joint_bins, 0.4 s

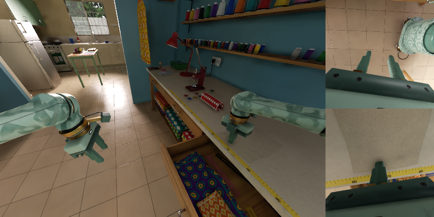R joints 99 66 -92 97 123 -110 137, 499 -405 155, -12 -5 -99, -94 -32 13, 0. L joints 99 49 -80 115 126 -103 8, 486 165 226, 1 -21 -98, -100 0 -1, 44. Torso joints 197. Base. Head -10 35. Camera 218 -15 588, 81 -14 -57, -17 -98 0

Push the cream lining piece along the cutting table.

128 127 128 133 127 128 132 0 128 128 128 128 128 128 128 103 128 128 128 128 128 128
